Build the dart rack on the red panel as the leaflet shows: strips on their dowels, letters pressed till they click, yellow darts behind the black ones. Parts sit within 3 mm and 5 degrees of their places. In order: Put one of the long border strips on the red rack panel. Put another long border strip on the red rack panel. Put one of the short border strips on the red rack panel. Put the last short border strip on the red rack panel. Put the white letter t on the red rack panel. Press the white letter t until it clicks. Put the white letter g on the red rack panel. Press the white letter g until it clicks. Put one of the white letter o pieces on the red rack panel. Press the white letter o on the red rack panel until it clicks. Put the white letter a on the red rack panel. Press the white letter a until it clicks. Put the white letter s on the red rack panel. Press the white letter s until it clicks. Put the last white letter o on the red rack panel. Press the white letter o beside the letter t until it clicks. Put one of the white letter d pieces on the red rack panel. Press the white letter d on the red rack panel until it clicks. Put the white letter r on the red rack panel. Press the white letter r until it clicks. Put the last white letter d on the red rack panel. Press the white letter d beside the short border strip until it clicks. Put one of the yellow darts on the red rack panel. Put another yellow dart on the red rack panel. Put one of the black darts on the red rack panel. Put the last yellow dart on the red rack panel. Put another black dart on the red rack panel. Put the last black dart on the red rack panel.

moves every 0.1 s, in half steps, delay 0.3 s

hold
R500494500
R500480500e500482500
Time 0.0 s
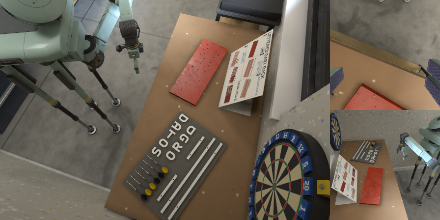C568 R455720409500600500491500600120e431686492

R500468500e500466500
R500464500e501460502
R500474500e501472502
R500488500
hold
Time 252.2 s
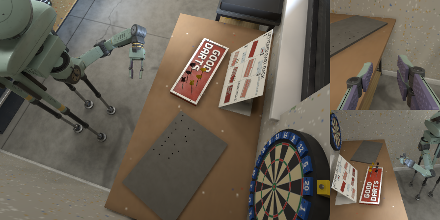C568 R451734396489543410401500512040e385763471

R491508441542538484500e575396487
R492508443541538480500e569382481
R491504446540536476500e562376471
R492502443538536473500
R493502440535534472500e556390447
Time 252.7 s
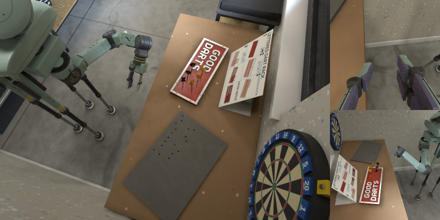C568 R448737380470576442411500546040e408739469

R493498433536534469500e548372438
R493490429536528465500e543376424
R494484421532522462500e542394409
R493482415524514469500
R492482413517504477500e541446403
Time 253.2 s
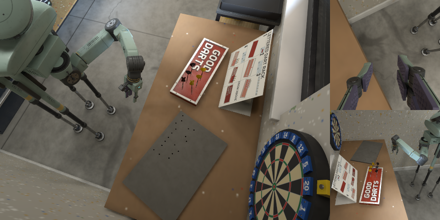C568 R447737366477595478429499570040e423708457

R491490430509500488500e534478425
R491502450
R494504476
hold
hold
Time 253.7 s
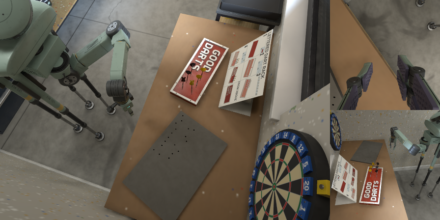C568 R444733345500600501437499578040e434689433

R500500500
hold
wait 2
R497498499498498501500
R495494498496496502500
R490488499495496503500e502512508
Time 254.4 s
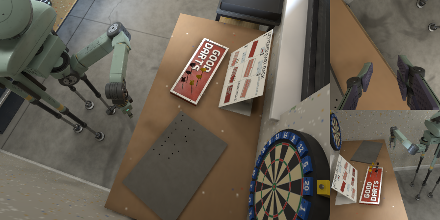C568 R444734342500600500437500578040e435689430

R485482497492494507500e505520509
R480476497489492508500e503520510
R479470500487490509500e502522512
R476464502486488512500e501526515
R472458504484486513500e502532517
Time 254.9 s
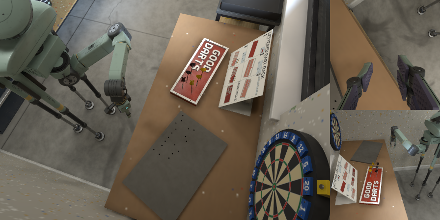C568 R441731341496600495434501575040e436691431

R468450508482486517500e503540519
R466444514481484519500e502542521
R467442523479484520500e499544523
R466438530477482521500e497550524
R464432542477482524500e495556528
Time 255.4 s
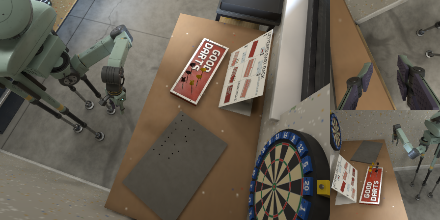C568 R434719342486597479425503566040e436698436

R465432553478482526500e494558526
R465430565476480527500e493566524
R462434577477482528500e490568524
R463438591477482528500e485572526
R461442605475482529500e480576527
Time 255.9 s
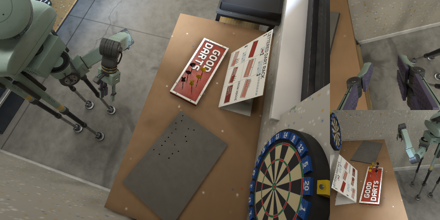C568 R424702353473586456414500552040e435711443

R459450609474482528500e482574517
R458458598477484524500e491564500
R459460575479488520500e511548474
R462458548480494518500e531532447
R468456529480498518500e545516423
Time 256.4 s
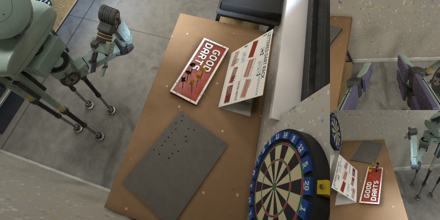C568 R414686379465565432408489537040e430730449

R469458523479500520500e550512407
R475464525478502526500e547512397
R480470531477504528500e540512394
R484480534477510528500e533512389
R480494531479520525500e528512380
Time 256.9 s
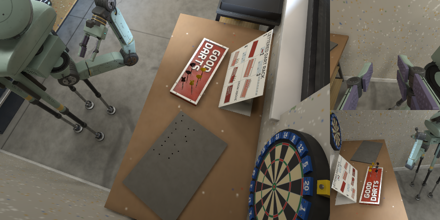C568 R405676390460543419409480535040e438738435

R476510522483532514500e520512378
R471522518483540502500e513506377
R472532515484542495500e504504377
R473538517484546491500e497498372
R473540521481554481500e490488371
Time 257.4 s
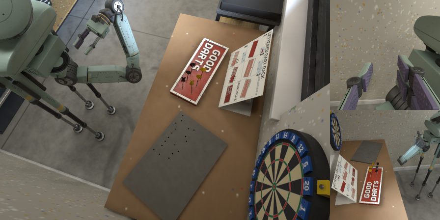C568 R400673398443519420419470550040e446742407

R470538532476572456500e487460380
R475530550468590433500e486426389
R490518562463602422500e484408404
R513506566462606425500e481402424
R533494562465608435500e475404434
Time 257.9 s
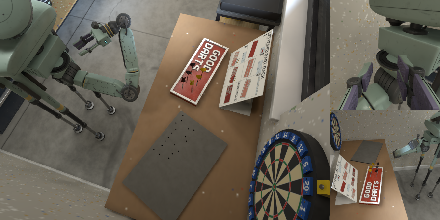C568 R392684405413524457456499590040e444739375

R548480556471608443500e469404439
R560472547476606452500e463406445
R570466537480604459500e458412448
R576466527483602464500e452418449
R581482515481600465500e444424446
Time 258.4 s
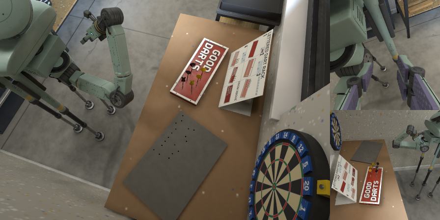C568 R399684421433571522555528579040e439715355

R578512501476584472500e440436448
R571544489471566479500e437448447
R560566477468550488500e444462455
R551574468468540492500e449472460
R541572462470534496500e454478466
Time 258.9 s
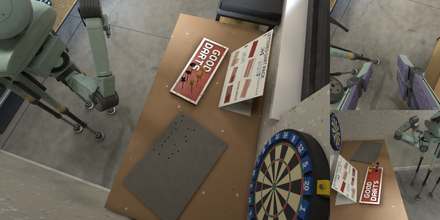C568 R419682426486591539599513505040e426694342

R534566457474530498500e457480471
R528560455477526499500e459482474
R523550458479520500500e464484481
R518544461481518499500e471486484
R512534468484514500500e477488487
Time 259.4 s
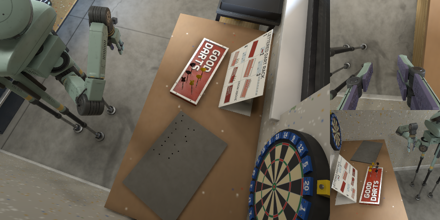C568 R431700416499599516595506470040e414687333

R507526476488510499500e482490492
R506518481491508500500e485492494
R502510487
R502504495
hold
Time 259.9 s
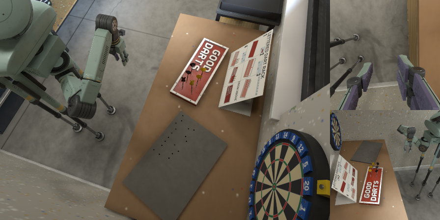C568 R435710408500600502591501458040e406684329

R500500500
hold
B501500500
B506500500
B516501500
B529501501
B542502501
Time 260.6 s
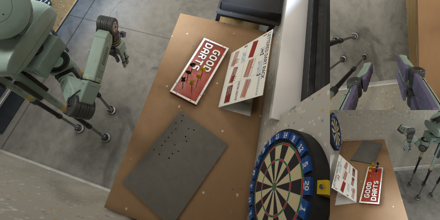C568 R435711406500600500590500456040e405684328

B552503501
B558503501
B563503501
B565503501
B563503501
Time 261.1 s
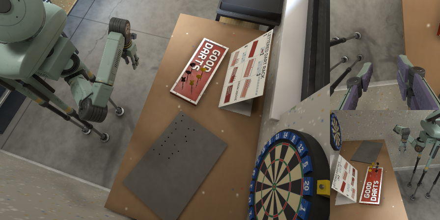C568 R449711403500600500590500457040e422684324

B558503501
B550503501
B540502500
B528501500
B514500500
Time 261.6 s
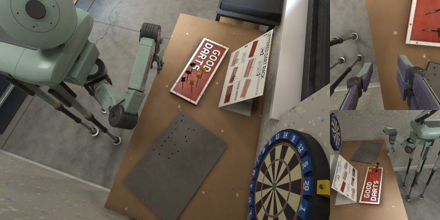C568 R484711395500600500590500457040e454684316

hold
hold
hold
hold
hold
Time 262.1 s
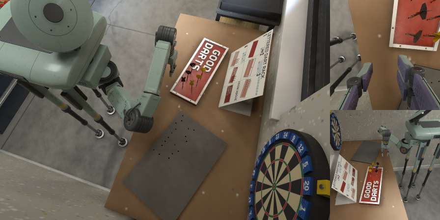C568 R496711392500600500590500457040e467684313

hold
R504516478500494500478e484512484
R509532450500484500500e462522464
R515550426500468500500e446534450
R518558415500452500500e434532449
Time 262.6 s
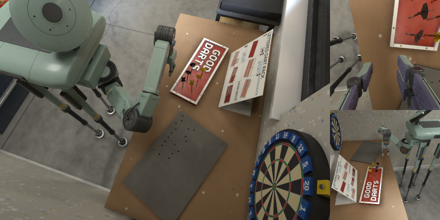C568 R496711392500600500590500457040e466684313

R521564413500442500500e425524454
R522564420500438500500e425512463
R523562429504440500500e438520470
R524560435512444501500e446532472
R523552446528454505500e459558470
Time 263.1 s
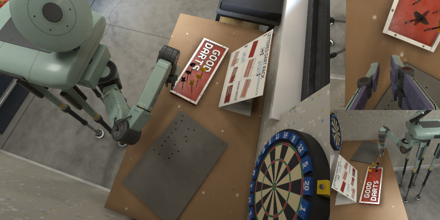C568 R500724374500600501599500488018e452691302

R522542456542464511500e472560477
R522532465549472515500e489564483
R525530466552476520500e510574490
R529524470554482523500e524554498
R536518474552492524500e531548503
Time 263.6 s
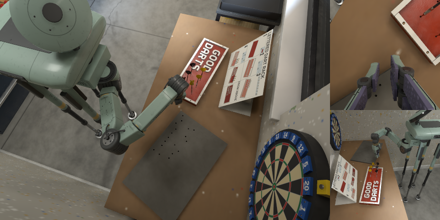C568 R505738359495599515595501531018e440702295

R540510476552500524500e541558508
R544508485553506526500
R548510501553510526500
R550510516554512523500
R550510530554512521500
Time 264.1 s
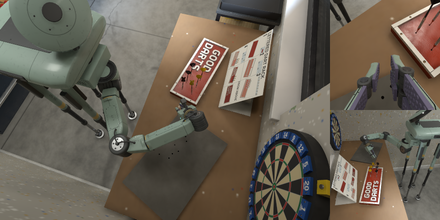C568 R514744350471574560590499545018e446718294

R549514540552514520500
R554520553540516515500
R555520559525518509500e522546520
R546516555511512503500
R535514540503508501500
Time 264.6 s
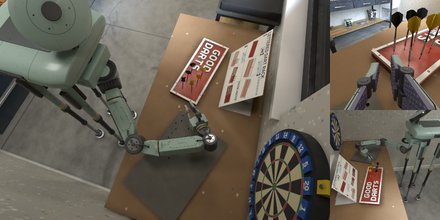C568 R527747355467529590594499535018e457738300

R520506524
hold
R500500500
hold
R499500503497502499500
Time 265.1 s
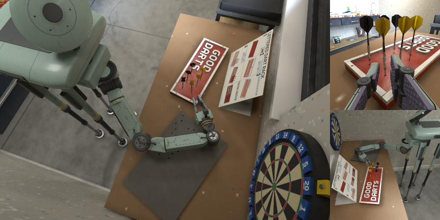C568 R538751367474517595597500526018e463745305

R494496519484502495500
R489494538471502493500
R485500549477500494500
R485512549
R488516545
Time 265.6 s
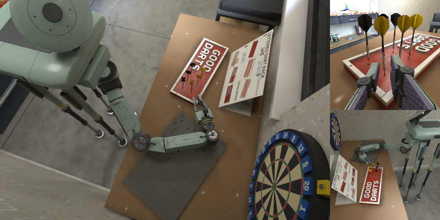C568 R538751367476519595597499525018e462743304

R490514537
R494510526e497502499
R496508518
R498504508
hold
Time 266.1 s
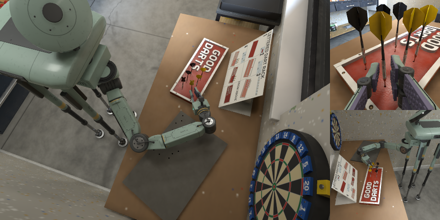C568 R534753380476532592597500525018e461742303

hold
R500500500499500498482
hold
R500500500500500500500
hold
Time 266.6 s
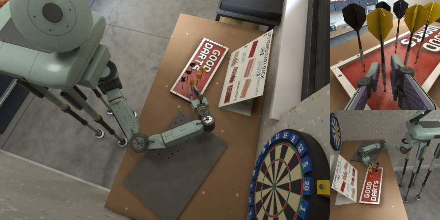C568 R533754383476532592597500525018e461742303

hold
hold
hold
hold
hold
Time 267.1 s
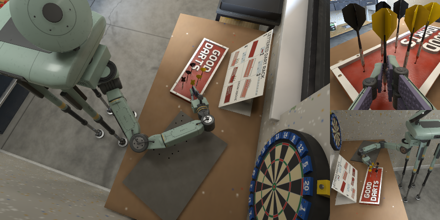C568 R533754383477532592597499525006e461742303

hold
R501498497503500501500
R502496495511500503500
R502496492518500504500
R503496489519500506500
R501496490516500505500
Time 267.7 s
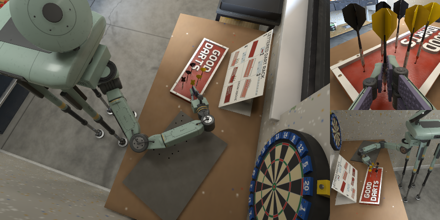C568 R533754382476531592597499525005e461742303

hold
R499500498503500501500
hold
R497504499
R497506499
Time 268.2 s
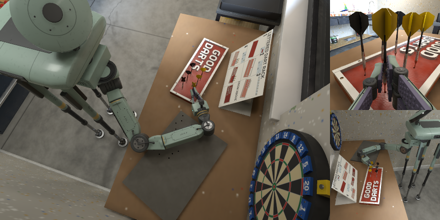C568 R534753380476518595597499525005e460748305

R499508498
R500508500
R500506500
hold
hold
